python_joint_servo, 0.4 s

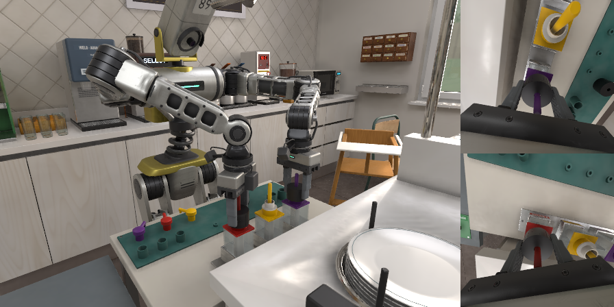R joints 104 17 -126 82 -69 62 28, 494 -93 935, 0 0 -100, -45 89 0, 51. L joints 85 28 -96 85 86 -82 -30, 490 116 935, 0 0 -100, -100 -5 0, 52. Torso joints 460. Base. Camera 977 -457 1279, -78 56 -30, 59 81 -2
right.servo_j([1.821, 0.294, -2.203, 1.427, -1.211, 1.078, 0.493])
right.gripper.move(0.051)
left.servo_j([1.479, 0.494, -1.668, 1.488, 1.500, -1.424, -0.517])
left.gripper.move(0.052)
torso.move(0.460)
base.move(0.000, 0.000, 0.000)

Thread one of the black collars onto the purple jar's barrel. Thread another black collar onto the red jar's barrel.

right.servo_j([1.828, 0.288, -2.216, 1.424, -1.197, 1.069, 1.326])
right.gripper.move(0.048)
left.servo_j([1.487, 0.491, -1.685, 1.484, 1.509, -1.410, -1.364])
left.gripper.move(0.047)
torso.move(0.459)
